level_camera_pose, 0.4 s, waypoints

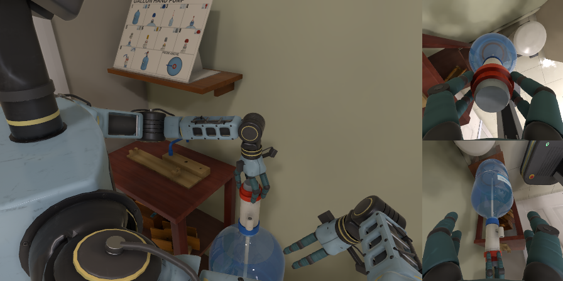R 247 558 483, -31 84 45, -83 0 -56, 112, tips 19 -66 131, 19 66 131, -19 66 131, -19 -66 131. L 120 529 674, 5 100 4, 46 1 -89, 57, tips 19 36 131, 19 -37 131, -19 -37 131, -19 37 131. Base. Camera 1453, -1 46 89, 100 1 0
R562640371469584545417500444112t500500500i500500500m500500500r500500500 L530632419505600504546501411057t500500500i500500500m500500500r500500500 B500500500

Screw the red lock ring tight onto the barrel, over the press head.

L530634419500600500546500411042t500479496i500535490m500535490r500466490
